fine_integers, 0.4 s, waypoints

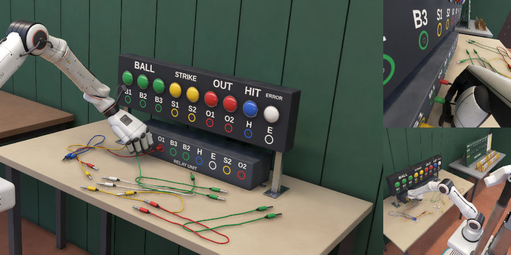R 815 -33 36, 47 4 -88, -4 -100 -7, 0, tips 24 52 153, 27 76 155, 9 62 103, -14 57 92, -30 56 83. Base. Camera -638 -1308 755, 77 56 -30, 60 -80 7
81471,-3295,3580,-29940,794,-7453,0,2403,5180,15307,2660,7556,15481,897,6174,10288,-1376,5734,9175,-3005,5561,8290,0,0,0

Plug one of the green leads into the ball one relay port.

82315,-3347,3696,-29939,781,-7469,57,2711,6946,14514,2987,5915,14570,901,6160,9631,-1370,5733,8515,-2895,5716,7733,5,1,1
